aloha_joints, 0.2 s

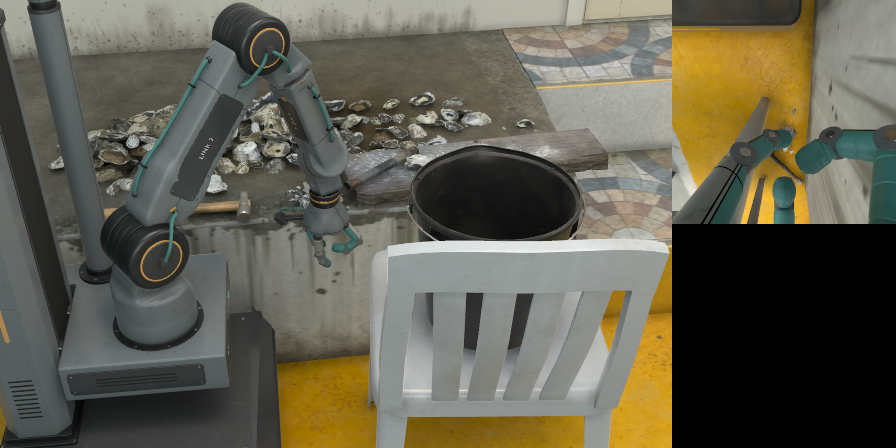R joints -33 34 127 -6 22 -32, 385 210 366, 0 0 -100, 50 86 0, 9, tips 0 0 147, 17 10 109, -16 10 108. Torso joints 29. Camera 294 -1275 1526, 6 81 -58, 100 -9 -2
[-0.575, 0.585, 2.220, -0.109, 0.389, -0.558, 0.07, 0.000, 0.000, 0.147, 0.017, 0.010, 0.109, -0.016, 0.010, 0.108, 0.029]

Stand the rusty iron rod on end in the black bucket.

[-0.573, 0.573, 2.220, -0.113, 0.404, -0.563, 0.07, 0.000, 0.000, 0.147, 0.017, 0.010, 0.109, -0.016, 0.009, 0.108, 0.012]
